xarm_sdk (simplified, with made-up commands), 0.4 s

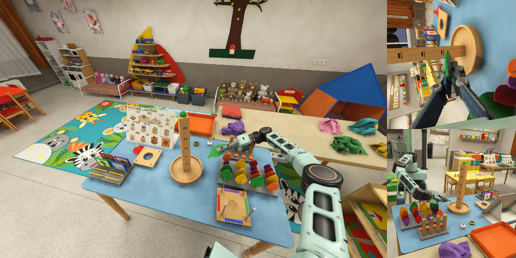R 532 318 177, -52 74 -42, 47 -16 -87, 3. Base. Camera -8 179 795, 65 40 -64, 52 -85 0
arm.set_servo_cartesian([532.5, 318.4, 176.8, -116.0, -15.6, 42.3])
arm.set_gripper_position(16)
base.move(0.0, 0.0, 0.0)

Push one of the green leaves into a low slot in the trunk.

arm.set_servo_cartesian([527.5, 358.4, 164.7, -104.3, -6.3, 32.3])
arm.set_gripper_position(3)
base.move(-0.1, -0.1, 0.0)
